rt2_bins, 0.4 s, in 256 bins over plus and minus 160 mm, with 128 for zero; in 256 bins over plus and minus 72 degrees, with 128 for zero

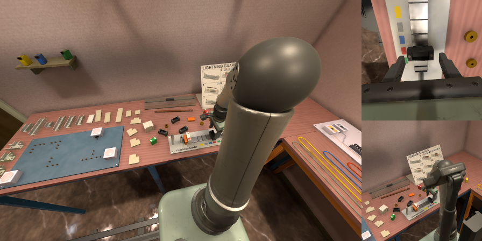R 377 -138 63, 3 -1 -100, 100 6 3, 66. Base. Head -12 49. Camera 9 134 632, 65 -13 -75, -20 -98 0

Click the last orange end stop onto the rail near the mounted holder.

0 147 138 138 122 116 154 109 128 128 128 128 128
